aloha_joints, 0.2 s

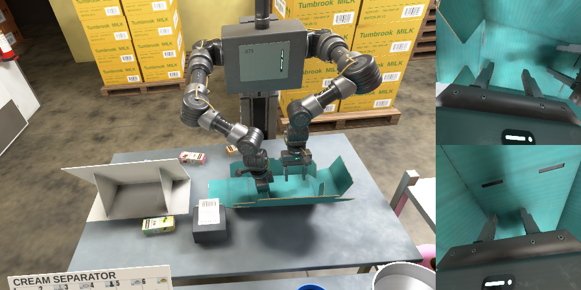R joints 82 9 -108 76 -59 2 68, 551 -36 797, 0 21 -98, -100 0 0, 49. L joints 97 7 -122 101 -59 -9 2, 510 85 843, 18 1 -98, 0 -100 -1, 59. Torso joints 731. Base. Camera 1298 -145 1685, -77 -7 -63, -1 100 -9
[1.691, 0.124, -2.124, 1.765, -1.037, -0.158, 0.041, 0.54, 1.439, 0.149, -1.884, 1.330, -1.022, 0.028, 1.191, 0.45, 0.731, 0.000, 0.000, 0.000]

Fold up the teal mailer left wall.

[1.618, 0.115, -2.151, 1.696, -0.998, -0.200, -0.012, 0.54, 1.423, 0.145, -1.891, 1.316, -1.009, 0.023, 1.181, 0.45, 0.730, 0.000, 0.000, 0.000]
